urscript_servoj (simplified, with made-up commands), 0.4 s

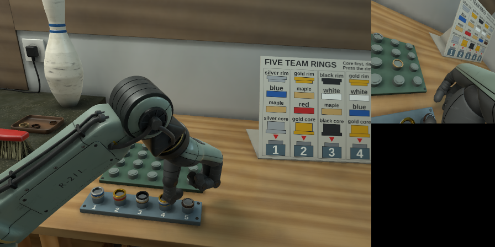R joints 66 6 116 10 -86 -13, 334 -440 47, 1 0 -100, 64 -77 1, 19, tips 22 30 129, 23 83 131, 8 52 89, -13 49 79. Torso joints 661. Camera -110 -392 414, 90 -7 -42, -6 -100 4
servoj([1.1556, 0.1071, 2.0258, 0.1771, -1.4989, -0.2355])
rq_move(213)
set_thumb([0.022, 0.030, 0.129])
set_index([0.023, 0.083, 0.131])
set_middle([0.008, 0.052, 0.089])
set_ring([-0.013, 0.049, 0.079])
set_torso([0.661])

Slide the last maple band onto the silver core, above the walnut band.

servoj([1.0144, 0.1570, 1.9812, 0.0930, -1.4890, -0.1164])
set_thumb([0.022, 0.029, 0.129])
set_middle([0.008, 0.052, 0.090])
